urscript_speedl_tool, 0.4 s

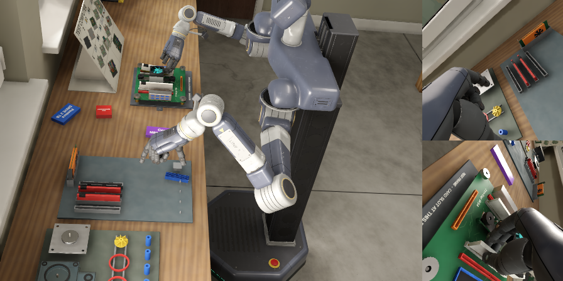R -44 1230 1823, -37 93 -1, 0 -1 -100, 2, tips 15 38 125, 23 55 125, 6 55 125, -10 43 56, -22 41 51. L -23 1042 1075, -1 100 -1, 100 1 5, 72, tips 15 13 123, 15 -106 123, 6 -43 74, -10 -40 66, -21 -39 59. Base. Camera 1293, 7 66 75, 99 -11 0

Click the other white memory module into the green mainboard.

speedl(in_tool([0.000, 0.000, 0.000, 0.00, 0.00, 0.00]), a=5) # right
rq_move(243) # right
set_thumb([-0.005, -0.058, 0.020]) # right
set_index([0.005, 0.028, 0.009]) # right
set_middle([0.001, 0.027, 0.011]) # right
set_ring([0.000, 0.000, 0.000]) # right
set_little([0.000, 0.000, 0.000]) # right
speedl(in_tool([0.000, 0.000, 0.000, 0.00, 0.00, 0.00]), a=5) # left
rq_move(63) # left
set_thumb([0.000, 0.000, 0.000]) # left
set_index([0.000, 0.000, 0.000]) # left
set_middle([0.000, 0.000, 0.000]) # left
set_ring([0.000, 0.000, 0.000]) # left
set_little([0.000, 0.000, 0.000]) # left
set_base([0.000, 0.000, 0.000])
